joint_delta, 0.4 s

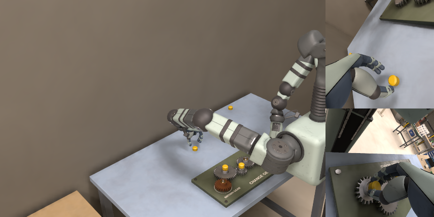R joints 139 22 21 135 0 -25 -113, 285 -103 61, 0 -6 -100, -50 86 -5, 14, tips 14 24 104, 24 48 105, 6 53 104, -9 37 47. L joints 106 17 30 58 -6 -59 -96, 589 126 47, 0 0 -100, 11 99 0, 39, tips 12 -14 104, 20 -65 106, 6 -65 105, -8 -34 55. Torso joints 728. Base. Camera -586 1197 1209, 68 -52 -52, -63 -77 -6

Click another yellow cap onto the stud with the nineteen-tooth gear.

R501499500501501500500486t501508497i498496499m499496499r500500500 L482497499491495507496493t500496500i500505500m500505500r500500500 B500500500
